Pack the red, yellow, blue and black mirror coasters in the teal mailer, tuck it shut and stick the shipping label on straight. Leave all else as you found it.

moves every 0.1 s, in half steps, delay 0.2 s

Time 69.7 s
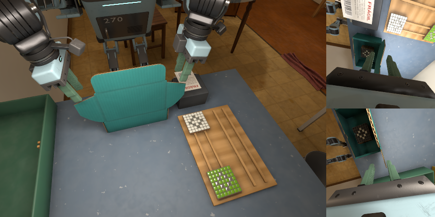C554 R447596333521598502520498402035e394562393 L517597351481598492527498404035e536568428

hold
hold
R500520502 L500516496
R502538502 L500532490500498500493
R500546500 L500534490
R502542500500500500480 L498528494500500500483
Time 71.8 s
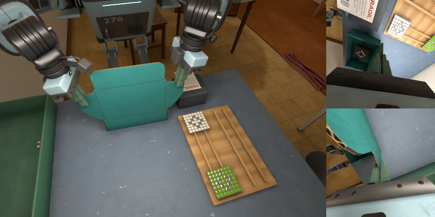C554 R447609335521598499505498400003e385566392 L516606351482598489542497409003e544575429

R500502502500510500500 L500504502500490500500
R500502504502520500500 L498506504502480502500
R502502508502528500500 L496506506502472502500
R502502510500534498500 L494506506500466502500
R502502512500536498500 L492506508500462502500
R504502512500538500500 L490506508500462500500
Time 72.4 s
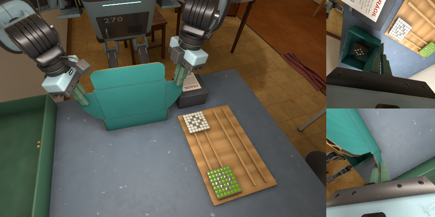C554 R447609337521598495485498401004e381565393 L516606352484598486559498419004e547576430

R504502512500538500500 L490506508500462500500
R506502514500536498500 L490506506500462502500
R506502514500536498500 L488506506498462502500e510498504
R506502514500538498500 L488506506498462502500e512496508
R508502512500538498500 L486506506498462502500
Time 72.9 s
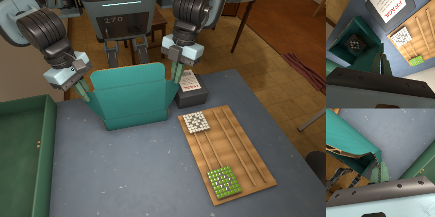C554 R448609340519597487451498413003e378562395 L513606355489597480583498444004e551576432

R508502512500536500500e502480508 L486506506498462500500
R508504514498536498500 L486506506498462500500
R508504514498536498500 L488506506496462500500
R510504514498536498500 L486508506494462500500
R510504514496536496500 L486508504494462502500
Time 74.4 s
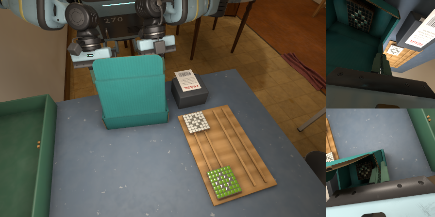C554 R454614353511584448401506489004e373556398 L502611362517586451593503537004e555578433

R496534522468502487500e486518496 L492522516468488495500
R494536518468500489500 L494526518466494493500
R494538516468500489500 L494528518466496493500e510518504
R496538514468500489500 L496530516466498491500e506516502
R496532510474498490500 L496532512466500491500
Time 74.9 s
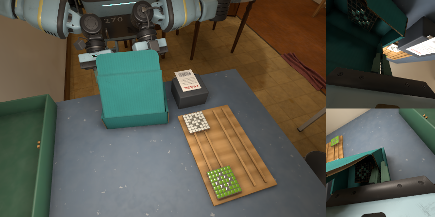C554 R453622358518561423402513488005e371561397 L500617367525565428590512543004e558582435

R498524508482498492500 L496532510468500491500
R498514504490498494500 L496528508474500492500
L496518506480500494500
L498510502490500496500
hold
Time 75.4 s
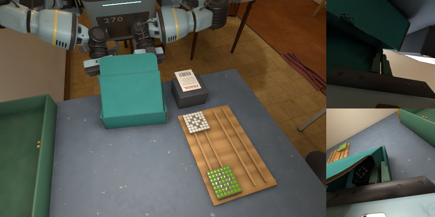C554 R452627360520547414402516486006e373568394 L499624370529541413591517539004e557589434

hold
L504502496502508494506
L510504492502518488517e524484516
L514504490504526484500e534478523
L512500494506530484508e539480529
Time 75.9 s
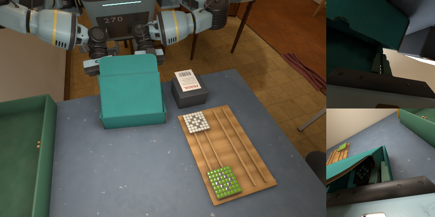C554 R452627360520547414402516486006e373568394 L499625370525539411594513532018e560588436

L508492508506526486500e537478529
L506480526506520490500e533472529
Re498502500 L507464544510514496500e533464531
Re496502500 L515454550512510500500e539460541
L548460523514514504500e559468571
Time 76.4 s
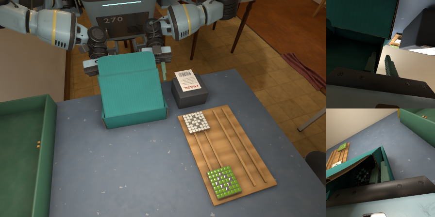C554 R452627360521547414402516485004e373568394 L502621374510542410599501511026e570580444

L578468491518518510507
L581476471520522512500
L571480459518522512507
L553486447516518512500
R470510491 L533492439518516512506
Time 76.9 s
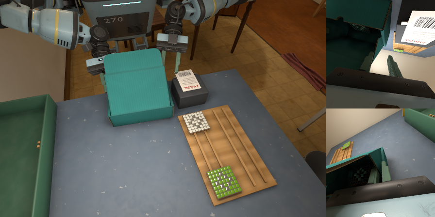C554 R456626361524547415403517482009e375567394 L512614373484557419599509486051e584575462

L527492436518516510500e486482484
L517492438518520512509
L515496438518520512500
L505498438518522514508
L501498438518522514500
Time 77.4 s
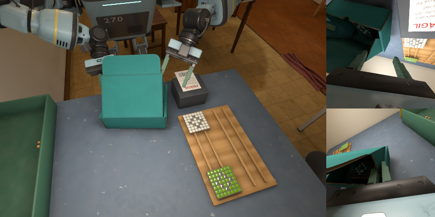C554 R454626360520547414402516486010e374567394 L511614356457568441590525464082e578574455

L489502444518524514507
L479504456518524514500
L463510469520524516506
L452516477520524514500
L440524485520524512511
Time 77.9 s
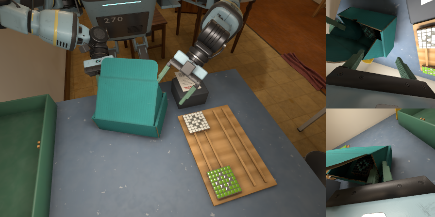C554 R452626359518546413402517489013e374568394 L507614347437569465575542449097e564583439

L438524491518524512500
L432532493518522508500
L436536491516518502500
L442536491512512496500
L450534493510506492500
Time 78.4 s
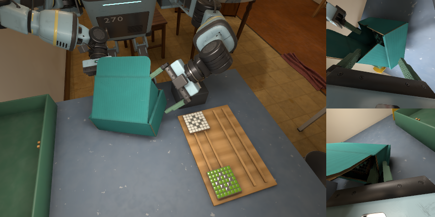C554 R450628360515547413402516492015e374568394 L496616345421561492553561441108e541587426

L458530493506502490500e414498482
R524494506500484498500 Le444500491
L472528487
hold
R522492506
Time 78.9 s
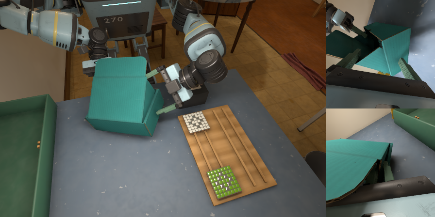C554 R449628359514548414402516493018e374568394 L493616346419559499547564440108e527587423

hold
L480524488502494486500e510504500
L490520494502496490500e540508509
L498516500500496494500e550508509
L504510504500496496500
L506506508498498496500
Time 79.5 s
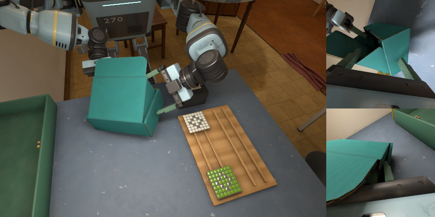C554 R450628359515548414402516491017e373568394 L494617347419558500546565440108e535588424

L508518512
L508522512
L508526514
L508526516
L506524514
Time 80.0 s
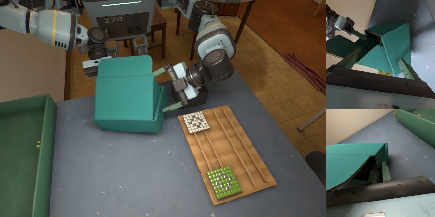C554 R451628360518549415402517489009e373568394 L499619351418557499546565439108e547591429

L502518510
L498512504
hold
hold
L500516506
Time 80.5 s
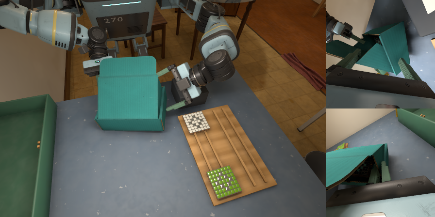C554 R452628360519549415402517488008e373568394 L501621354418558499546564439108e552592431

L506522514
L510526518502498498500
L510522518
L512520518
L514518516
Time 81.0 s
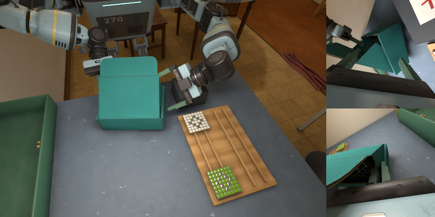C554 R452628360519549415402516487008e373568394 L503625357419558499547564439108e558595435

L522512512
L526506508
L530498505
L530488501
L526466496e498474496
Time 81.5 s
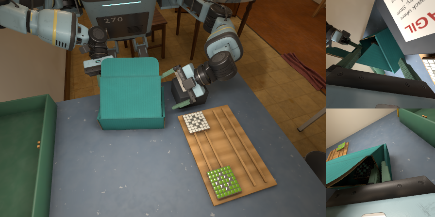C554 R452627360519549415402515486007e373568394 L508627360419559498547564439108e563596438

L516450494
L510446494
L508456496
L506474496
L502492498
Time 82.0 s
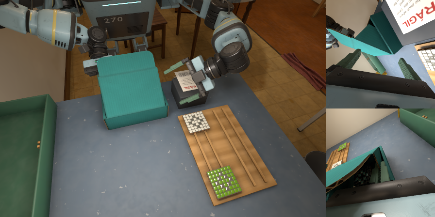C554 R452627360521548415402516485004e373568394 L514615359419559498548564440108e561590437

hold
hold
L476508492502498498500
L452516483502498494500
L430522477504498492500
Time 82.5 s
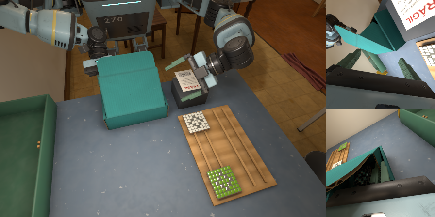C554 R452627360521547415402516485003e372568394 L512615358419559498548564440108e560589436

L420524473504496490500e451492471
L415526472504496490500
L420526473504496490500
L436530483504496492500
L454530493
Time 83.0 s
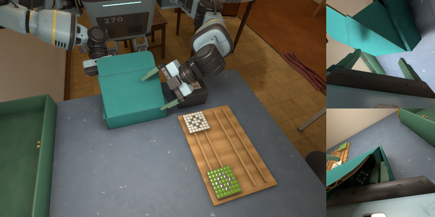C554 R452627360521547414402516485004e372568394 L489622351426567499556561444108e545589428

L472526499
L482522502500500500500
hold
L498504500
hold
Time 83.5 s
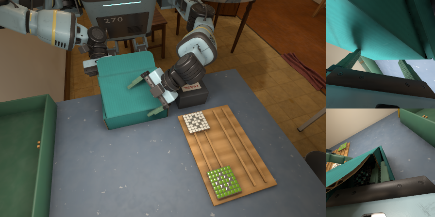C554 R452627360521548415402516485004e372568394 L483627351426567498557561446108e542592427

hold
R496494502498494506509
R492490506494490514522
R488484510492486518500 L500502502
R486480518494484520500
R483468536506490516500e470480517
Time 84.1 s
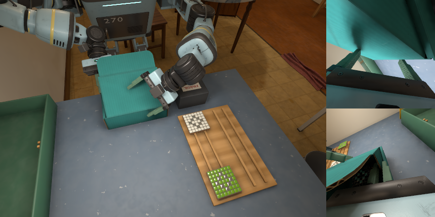C554 R451626361522547414403509480025e370565395 L483627351426567499557562446108e542592427

R485458552516494510495e464484519
R503454562518492508500e480480514
R525452566516486508492e498486506
R545450565512480506500e516484502
R557452563510478504494e528490494
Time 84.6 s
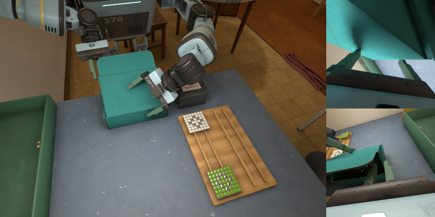C554 R451614376526558423405500468012e365560399 L483627351426567499557562446108e542592427

R563452561508476502500
R563456555506478502500
R561460535504486502500
R558466513502492500500e550502489
R550474499e544510487
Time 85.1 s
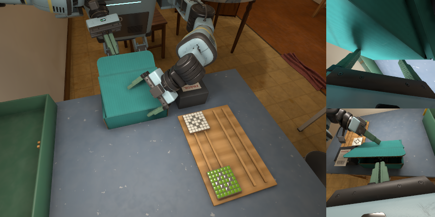C554 R467602391538564433413500450003e375555398 L483627351426567499557562446108e542592427

R540482493
R522488496500500500500
hold
R500500500
hold
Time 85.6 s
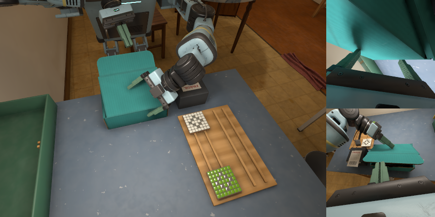C554 R476597390539565434414500449003e383555397 L483627351426567499557561445108e542592427

R502504498
R510516490 L502502502502498500500
R516530482500502500500 L502502504504496500500
R514532484 L502502504504496500500
R508526492 L502500506504496500500
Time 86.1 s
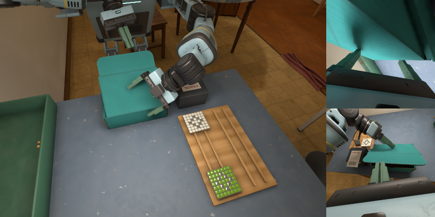C554 R478601388539565434414500449003e385558395 L483628351426567498558563448108e543592427

R500526500
R498532502
R498540502 L498502504504500502500
R498544500e508518494
R500548492e508520494
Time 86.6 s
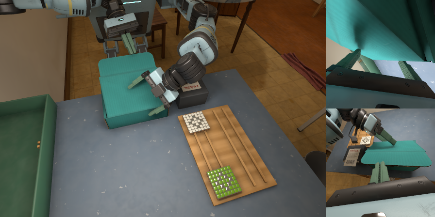C554 R477607390539564434414500449002e387561394 L484627351426567497559562449109e544592428

R502550484e504528490
R506552476e502532488
R506550474e504534490
R507540472e500524492
R507530470
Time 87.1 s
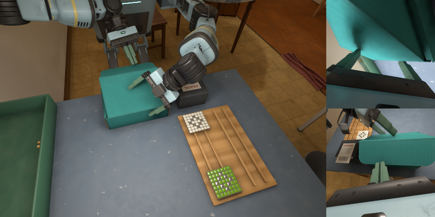C554 R478619388539565434414500449002e389568392 L484627351426567497559563449109e545592428

R507518470 L496502506502502500500
R507510470 L496504506500504500500
R507506470 L498504506498506498500
R506502474 L498504508496508496500
R504502482 L496506508494512492500
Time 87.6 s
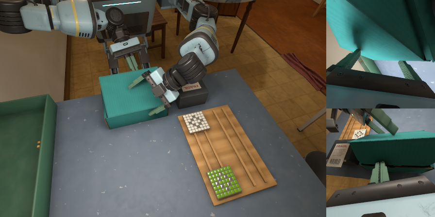C554 R480625381539565435414500449003e389572391 L484627352426567498558562447109e545592428

R502504490 L496510510492514490500
R500506496 L498512512490516488500
R500508500 L500514512488522486500
R498508500 L502514514486524486500e496488498
R498506500 L502514514484526486500
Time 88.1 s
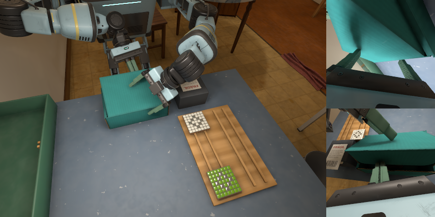C554 R481627380539565435414500449002e389574390 L484628354431572501555554436108e543591427

R498500502 L506516514482528486500
R496494504 L508518516482532486500
R494488506 L512518516482534488500
R494482508 L512518514482532488500
R494470510e500476506 L512524510484526490500
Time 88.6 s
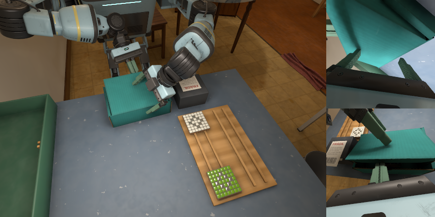C554 R480628382539566435414501449002e389574390 L485630357439579506538537415108e543589427

R496458510e494468506 L510528508490518492500
R498454506e494472506 L506534506494512492500
R498464504e496476506 L500526500494506496500
R498468502 L502514498
R500468502 L502512498
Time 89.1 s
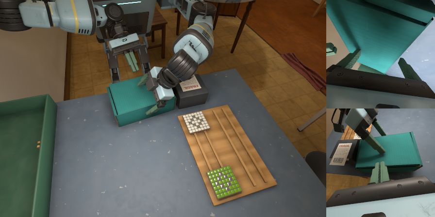C554 R479619385539565434414500449003e388568392 L486635359442581508530531410108e543591427

R500480500
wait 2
L502502498
L502498498
L506480498
L510456498e502470500
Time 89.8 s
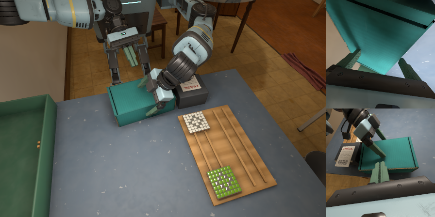C554 R479616385539564434414500450003e388566392 L486636359442581508530530409108e543591427

L508434500
L502426500
R500500500 L494438500
L488458502
L492480502
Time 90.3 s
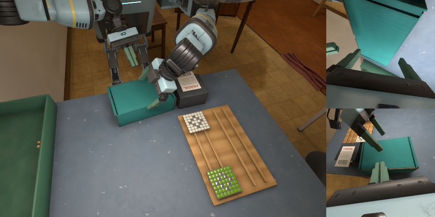C554 R479616385539564434414500450003e388566392 L488621358443582507530529409108e543583427

L498494500
hold
hold
B500500501
B499500510
L500500500 B497500527
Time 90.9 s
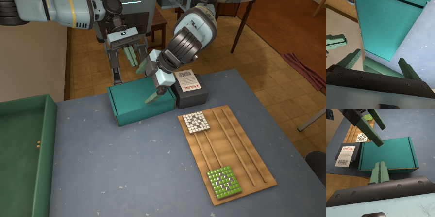C554 R479616385539564434414500449003e388566392 L487617358443582508530529409108e542581427

B495500545
B494500556
B494500558
B494500553
B496499542
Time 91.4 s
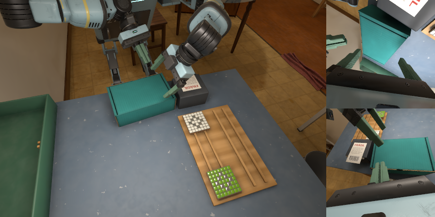C554 R498616395549565441423500436003e407566386 L510617370442582498545529416108e554581447

B498499524
hold
hold
hold
hold
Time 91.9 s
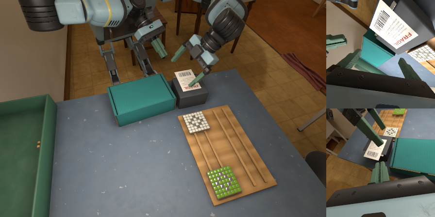C554 R507616400554565446429500430003e417566384 L521617376443582493552529420108e558582456

hold
R478500478508504506500 L502502506492500494494
R451500453516508510506 L502504514484502488485
R435500437522510514500e412500492 L502506518478504482500
R425500429524512518500e410498498 L502506520474504478491
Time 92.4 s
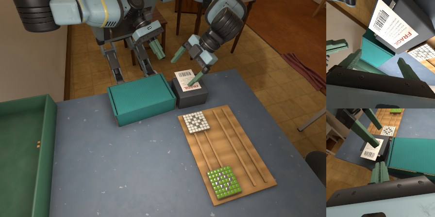C554 R500616393548571449426502433007e409567383 L521618378448584487552520417093e562581460

R421498425524514518500e414504502 L506506524472502479500
R421498425526514518505e422506505 L506506524472502481491
R423498425526514518500 L504506522474504480500
R421498425526514518500 L502506522474504478491
R421500425526514518500 L504504524472504479500
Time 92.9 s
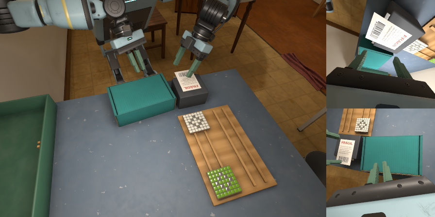C554 R478615373529589464418505443012e387568384 L522620384464587465550486415068e574578472

R421500427526514520510 L504502524472504481492e525482540
R421498427524514520500 L504502522474504480500
R421496427524514518500 L504504522474504478493
R421496427526514518500e496496502 L504504524474504478500
R425496431524512518500 L502502524472504481494
